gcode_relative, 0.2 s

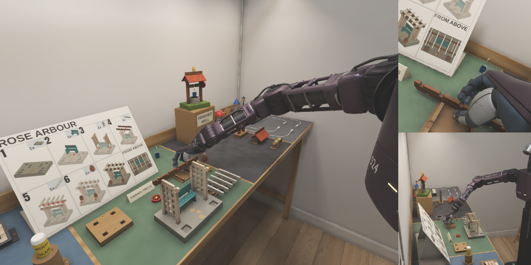R 619 -312 27, 20 29 -94, 93 -36 9, 17, tips 13 24 105, 20 54 106, 5 54 105, -8 34 55, -18 32 50. Base. Camera 281 322 471, 34 -86 -38, -94 -35 -3

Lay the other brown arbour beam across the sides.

G91 G1 X0.3 Y0.0 Z-0.7 A0.0 B0.0 C0.0 S17.6
